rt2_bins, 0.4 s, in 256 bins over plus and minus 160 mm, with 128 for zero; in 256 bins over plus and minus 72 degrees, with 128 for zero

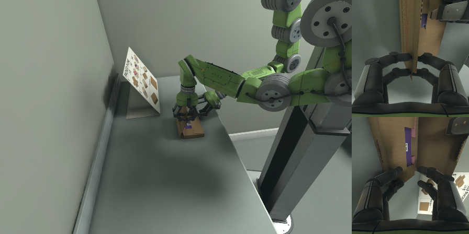R 408 -63 57, 80 21 -57, 54 16 82, 32, tips 18 -24 147, 18 24 147, -18 24 146, -18 -23 147. L 435 53 96, 8 3 -100, -96 -28 -9, 0, tips 18 8 128, 18 -7 126, -18 -7 126, -18 8 128. Base. Camera 346 709 643, 15 -76 -63, -99 -15 -5

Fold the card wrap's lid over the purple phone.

0 128 128 129 128 130 128 186 128 128 128 128 128 128 128 128 128 128 128 128 120 126 126 130 122 128 255 128 129 128 128 126 129 128 127 129 128 130 129 128 128 128
